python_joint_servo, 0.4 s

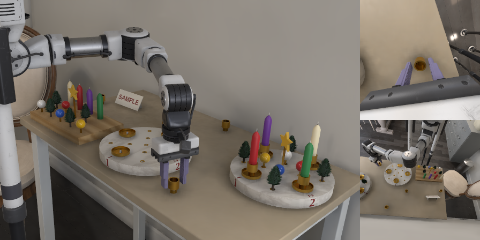R joints 24 93 98 103 89 81 -12, 367 -488 33, 0 -1 -100, -91 42 0, 42. Torso joints 615. Base. Camera -397 -1040 575, 76 54 -37, 59 -80 5
arm.servo_j([0.425, 1.628, 1.716, 1.798, 1.553, 1.405, -0.213])
arm.gripper.move(0.042)
torso.move(0.615)
base.move(0.000, 0.000, 0.000)

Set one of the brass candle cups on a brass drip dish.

arm.servo_j([0.426, 1.622, 1.723, 1.797, 1.560, 1.400, -0.214])
arm.gripper.move(0.002)
